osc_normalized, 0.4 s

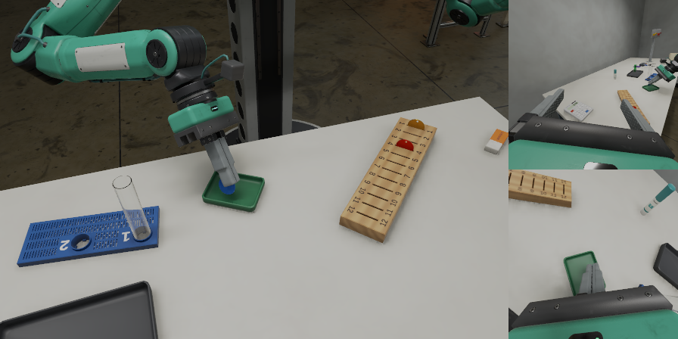R 564 -318 46, 63 13 -76, 61 -70 38, 0. L 608 260 242, 62 -78 -10, -77 -58 -27, 110. Camera 998 -418 485, -68 22 -69, 35 94 -4

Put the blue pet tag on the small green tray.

[0.002, 0.005, -0.004, 0.000, 0.000, 0.000, 1.00, 0.000, -0.001, 0.000, 0.000, 0.000, 0.000, -1.00]
